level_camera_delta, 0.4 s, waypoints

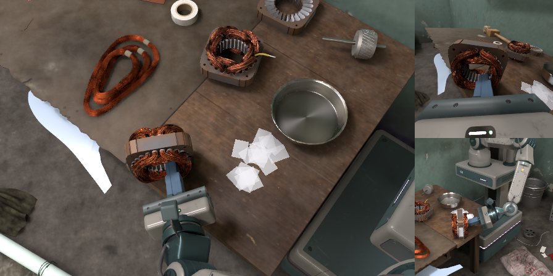R -67 734 288, -18 30 94, 95 -21 25, 0. Camera 782, 0 90 43, 100 0 0

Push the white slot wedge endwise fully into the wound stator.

R500499494500500500503
